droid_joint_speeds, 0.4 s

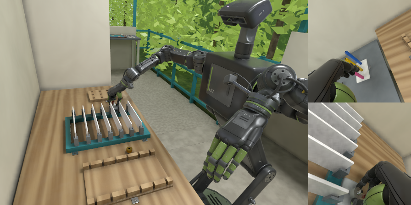R joints 72 83 -92 108 46 -49 54, 457 -457 890, 0 -10 -99, 98 -20 2, 8, tips 14 31 125, 15 65 126, 7 44 66, -10 41 59, -21 41 53. L joints 106 89 -78 139 78 -92 61, 348 338 1106, 0 0 -100, -97 -25 0, 96, tips 15 12 123, 21 -106 124, 4 -106 125, -13 -107 122, -28 -104 102. Torso joints 436. Base. Camera 666 615 1434, -36 -83 -43, -93 37 7

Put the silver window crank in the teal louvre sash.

[0.00, 0.00, 0.00, 0.00, 0.00, 0.00, 0.00, 0.84, -0.003, -0.029, 0.001, -0.003, 0.033, 0.001, 0.000, 0.000, 0.000, 0.000, 0.000, 0.000, 0.000, 0.000, 0.000, 0.00, 0.00, 0.00, 0.00, 0.00, 0.00, 0.00, 0.00, 0.000, 0.000, 0.000, 0.000, 0.000, 0.000, 0.000, 0.000, 0.000, 0.000, 0.000, 0.000, 0.000, 0.000, 0.000, 0.000, 0.000, 0.000, 0.000]
